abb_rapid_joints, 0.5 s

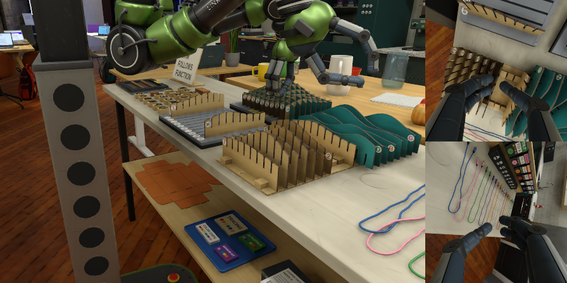R joints 47 -17 142 0 -111 -1, 336 -489 286, 56 -58 -59, 41 -42 81, 12, tips 0 -15 145, 12 14 147, -12 14 147. L joints -50 17 92 -30 -99 -117, 419 -125 170, -17 -2 -98, 92 36 -17, 11, tips 0 14 145, 12 -14 146, -12 -14 146. Torso joints 816. Base. Camera -100 -905 381, 35 86 -36, 92 -38 -1
T_ROB_R: MoveAbsJ [46.8,-16.7,142.0,0.4,-111.2,-0.9], vmax, fine, tool0;
T_ROB_R: g_MoveTo 11.8;
T_ROB_R: Set_thumb [0.0,-15.3,145.5];
T_ROB_R: Set_index [11.5,13.7,146.6];
T_ROB_R: Set_middle [-11.5,13.7,146.6];
T_ROB_L: MoveAbsJ [-49.6,16.5,92.0,-29.6,-98.6,-116.8], vmax, fine, tool0;
T_ROB_L: g_MoveTo 11.2;
T_ROB_L: Set_thumb [0.0,14.5,145.2];
T_ROB_L: Set_index [11.5,-13.5,146.3];
T_ROB_L: Set_middle [-11.5,-14.1,146.1];
Set_torso [816.0];
Set_base [0.0,0.0,0.0];

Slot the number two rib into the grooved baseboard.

T_ROB_R: MoveAbsJ [46.7,-16.8,142.2,0.3,-111.2,-0.8], vmax, fine, tool0;
T_ROB_R: g_MoveTo 12.5;
T_ROB_R: Set_thumb [0.0,-15.5,145.6];
T_ROB_R: Set_index [11.5,14.5,147.1];
T_ROB_R: Set_middle [-11.5,14.5,147.1];
T_ROB_L: MoveAbsJ [-53.5,23.5,75.3,-27.1,-85.8,-120.4], vmax, fine, tool0;
T_ROB_L: Set_thumb [0.0,14.8,145.2];
T_ROB_L: Set_index [11.5,-12.8,146.2];
T_ROB_L: Set_middle [-11.5,-14.2,146.0];
Set_base [-0.1,0.0,0.0];
